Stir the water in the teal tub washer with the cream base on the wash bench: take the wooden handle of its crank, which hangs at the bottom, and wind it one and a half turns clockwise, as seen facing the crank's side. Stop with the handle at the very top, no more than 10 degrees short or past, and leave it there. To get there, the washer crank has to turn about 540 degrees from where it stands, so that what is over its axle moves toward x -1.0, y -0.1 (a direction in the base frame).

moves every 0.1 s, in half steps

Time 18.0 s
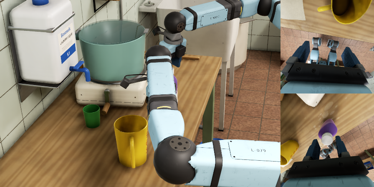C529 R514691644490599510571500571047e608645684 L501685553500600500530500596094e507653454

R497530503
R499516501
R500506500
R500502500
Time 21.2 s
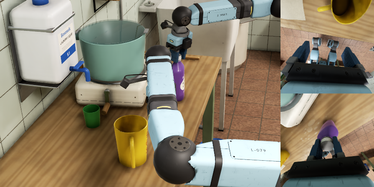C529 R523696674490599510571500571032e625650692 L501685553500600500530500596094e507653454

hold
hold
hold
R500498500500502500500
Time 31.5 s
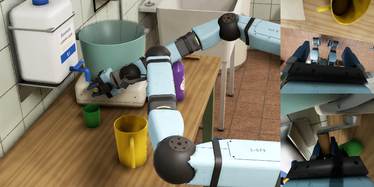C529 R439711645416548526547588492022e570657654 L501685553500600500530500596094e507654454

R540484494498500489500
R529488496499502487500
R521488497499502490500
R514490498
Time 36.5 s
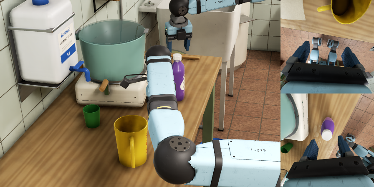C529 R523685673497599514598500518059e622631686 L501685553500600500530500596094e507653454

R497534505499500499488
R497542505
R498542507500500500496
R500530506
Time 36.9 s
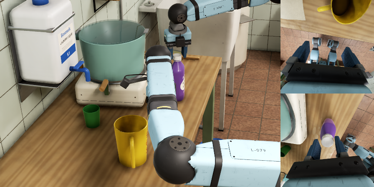C529 R523694674498599514598499518043e621635687 L501685553500600500530500596094e507653454

R500518503
hold
hold
R500500500500500500460
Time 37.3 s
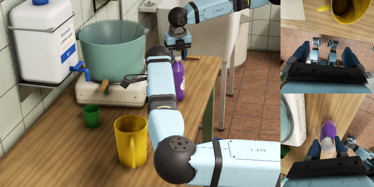C529 R522696674498599514598500518043e621636687 L501685553500600500530500596094e507653454

R500500500500500500460
R500500500500500500490
R500500500500500500490
R500500500500500500490
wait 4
R495490486
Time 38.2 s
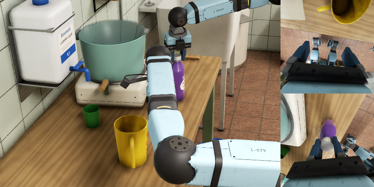C529 R522696674498599514598500518032e621636687 L501685553500600500530500596094e507653454

R490482468
R484480447
R478484428e466478480
R475490418e459478475
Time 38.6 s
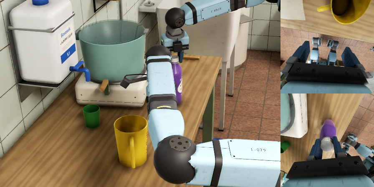C529 R518692661498599514598500518032e615632684 L501685553500600500530500596094e507653454

R475498415e455484473
R479504425e460490477
R482508441e466494480
R489510464e478498487
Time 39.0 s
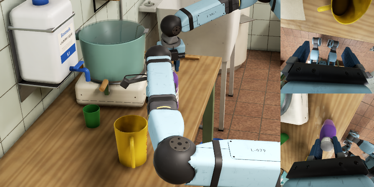C529 R514694646498599514598499518032e606630679 L501685553500600500530500596094e507653454

R495510483e489500494
R499508493
R500506497
hold
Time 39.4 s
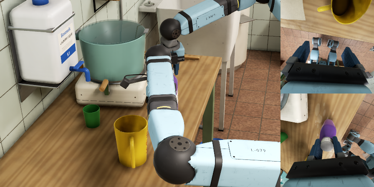C529 R514696644498599514598500518032e604630678 L501685553500600500530500596094e507654454

hold
R500500500500500500522
hold
hold
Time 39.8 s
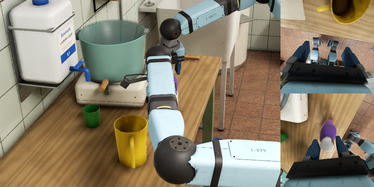C529 R514696644498599514598500518054e604630678 L501685553500600500530500596094e507653454

hold
R500498500500500500511
R500486500
R503470497
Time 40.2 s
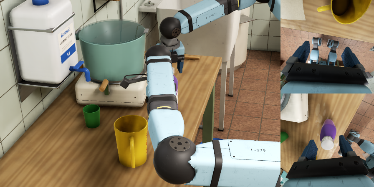C529 R514694644498599514598500518065e604630678 L501685553500600500530500596094e507654454

R506450495
R513438494
R528436499
R542444505e543478512
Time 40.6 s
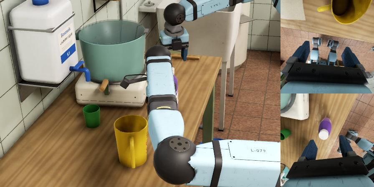C529 R518681644498599514598500518065e609626678 L501685553500600500530500596094e507654454

R545458508e545482514
R542472508500500500500e540492515
R531484507e529498511
R518492505
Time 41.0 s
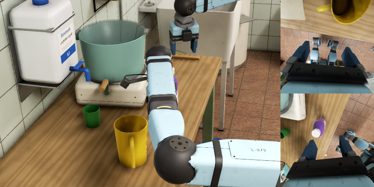C529 R526675645497599514598500518065e618623681 L501685553500600500530500596094e507653454

hold
hold
hold
hold
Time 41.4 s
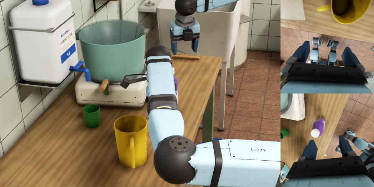C529 R527675645497599514598500518065e619623682 L501685553500600500530500596094e507653454

hold
hold
hold
hold
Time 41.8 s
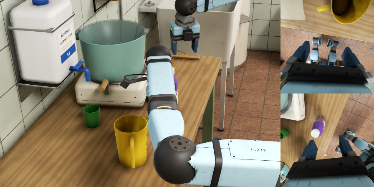C529 R527675645497599514598500518065e618623682 L501685553500600500530500596094e507653454

done
